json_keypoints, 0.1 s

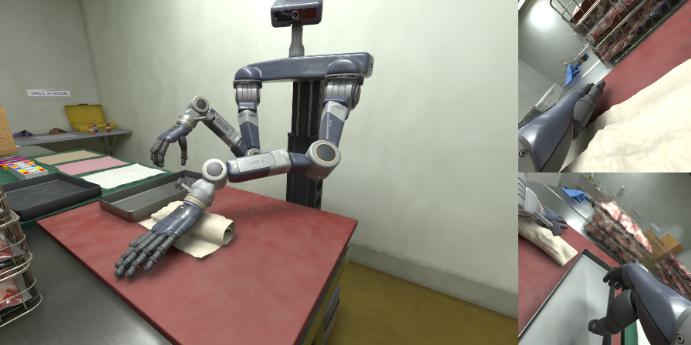R 491 -230 991, 18 0 -98, 98 2 18, 76, tips 15 1 124, 21 92 125, 4 92 125, -13 92 121, -28 94 107. L 716 39 845, 27 5 -96, -96 1 -27, 29, tips 56 -104 74, 27 -143 97, 4 -153 102, -18 -144 98, -40 -123 85. Base. Camera 950 473 1206, -77 -56 -31, -58 81 0
{"right": {"points": [469.4, -230.1, 1108.6, 443.7, -231.1, 982.0, 537.8, -229.5, 999.0], "thumb": [14.8, 1.5, 124.4], "index": [21.0, 92.3, 125.3], "middle": [3.8, 91.9, 125.2], "ring": [-12.9, 92.3, 121.4], "little": [-27.5, 94.1, 107.4]}, "left": {"points": [683.5, 33.0, 960.8, 691.8, 39.4, 838.7, 739.2, 39.0, 851.9], "thumb": [55.7, -104.0, 74.3], "index": [26.7, -143.2, 97.0], "middle": [4.2, -153.3, 101.9], "ring": [-17.7, -144.5, 97.7], "little": [-39.5, -122.8, 85.2]}, "base": [0.0, 0.0, 0.000]}

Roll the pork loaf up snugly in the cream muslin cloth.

{"right": {"points": [469.3, -230.2, 1108.6, 443.7, -231.1, 982.0, 537.6, -229.6, 999.0], "thumb": [14.9, 1.6, 124.4], "index": [21.0, 91.8, 125.0], "middle": [3.9, 92.1, 125.2], "ring": [-12.9, 92.5, 121.4], "little": [-27.4, 94.3, 107.5]}, "left": {"points": [692.2, 33.6, 971.6, 701.0, 39.7, 849.6, 748.3, 39.4, 862.8], "thumb": [55.4, -103.8, 74.6], "index": [26.9, -143.0, 97.1], "middle": [4.1, -152.9, 102.1], "ring": [-17.6, -144.6, 97.6]}, "base": [0.0, 0.2, 0.000]}
